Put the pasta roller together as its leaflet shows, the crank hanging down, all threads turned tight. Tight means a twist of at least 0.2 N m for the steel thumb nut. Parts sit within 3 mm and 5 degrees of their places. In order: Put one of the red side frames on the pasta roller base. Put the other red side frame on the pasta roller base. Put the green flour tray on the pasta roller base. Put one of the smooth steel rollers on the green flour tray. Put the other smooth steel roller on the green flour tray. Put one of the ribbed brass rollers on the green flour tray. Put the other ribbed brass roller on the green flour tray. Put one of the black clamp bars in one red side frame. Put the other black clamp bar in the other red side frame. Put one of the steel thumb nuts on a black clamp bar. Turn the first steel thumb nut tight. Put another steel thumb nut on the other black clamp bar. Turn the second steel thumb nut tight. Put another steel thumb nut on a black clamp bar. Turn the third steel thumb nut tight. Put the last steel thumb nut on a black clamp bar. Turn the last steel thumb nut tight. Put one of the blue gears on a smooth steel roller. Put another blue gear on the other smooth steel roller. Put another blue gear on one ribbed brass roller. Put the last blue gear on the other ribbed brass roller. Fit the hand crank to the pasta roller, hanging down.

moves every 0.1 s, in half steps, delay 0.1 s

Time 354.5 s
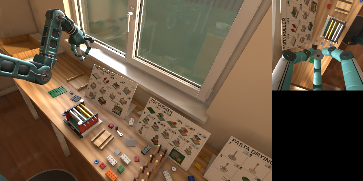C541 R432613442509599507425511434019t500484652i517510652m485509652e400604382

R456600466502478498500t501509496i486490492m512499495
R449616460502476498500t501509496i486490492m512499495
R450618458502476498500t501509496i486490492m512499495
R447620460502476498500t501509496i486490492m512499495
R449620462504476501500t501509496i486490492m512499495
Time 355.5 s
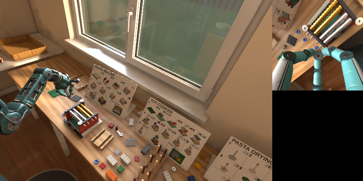C541 R405676422506599514460516410019t500483652i517510652m485509652e384627332

R466590476502482500500t501509496i486490492m512499495
R479562485502488500500t501509496i485490491m512499495
R490536492502494500500t501509496i485490491m512499495
R497516497t501509496i486490492m512499495
R500504500500498500500t501509496i486490492m512499495
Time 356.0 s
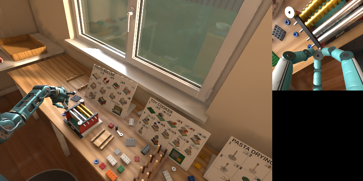C541 R400691418505599516469517406019t500483652i517510652m484509652e384627327

Rt501509496i486490492m512499495
Rt501509496i486490492m512499495
Rt501509496i487490492m512499495
R500504500t501509496i487490492m512499495
R500508500t501509496i487490492m512499495
R500510502t501509496i486490492m512499495
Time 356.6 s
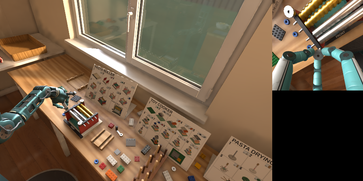C541 R400692418505599516470517406019t500483652i517510652m484509652e384627327

R500508502500500498500t501509496i486490492m512499495
R500508500t501509496i487490492m512499495
R500510500t501509496i487490492m512499495
R500510500t501509496i487490492m512499495
R500510500t501509496i487490492m512499495
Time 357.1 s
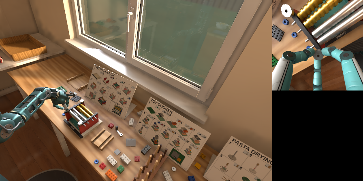C541 R400694418506598516470517406019t500483652i517510652m484509652e384627328

R500510500t501509496i487490492m512499495
R502510500t501509496i487490492m512499495
R502508500t501509496i487490492m512499495
R500510500t501509496i487490492m512499495
Rt501509496i487490493m512499495
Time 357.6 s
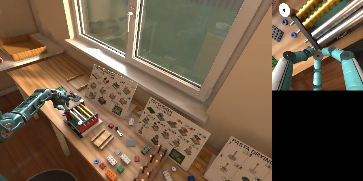C541 R400696418506598517470518406019t500483652i517510651m485509651e384627328

R500500500t501509496i487490493m512500496
Rt501509496i487490493m512500496
Rt501509496i487490493m512500496
Rt501509496i487490493m512500495
Rt501509496i487490493m512500495
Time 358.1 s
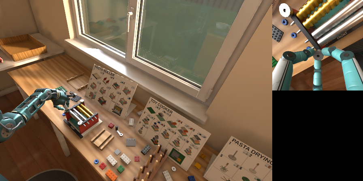C541 R400696418506598516470517406019t500483652i517510651m484509651e384627328

Rt501509496i487490493m512500496
R500502498t501509496i487490493m512500496
R499502496t501509496i487490493m512500496
R499502494t501509496i487490493m512500496
R501502496498500502500t501509496i487490493m512500496
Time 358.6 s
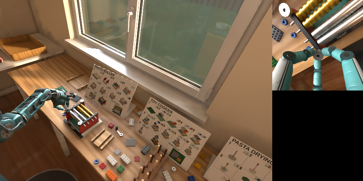C541 R400696418506598516470517406020t500483652i517510651m484509651e384627328

Rt501509496i486490492m512500495
R502500502500500500500t501509496i486490492m512500495
R501502504t501509496i486490492m512500495
Rt501509496i486490493m512500496
R499500504t501509496i487490493m512500496
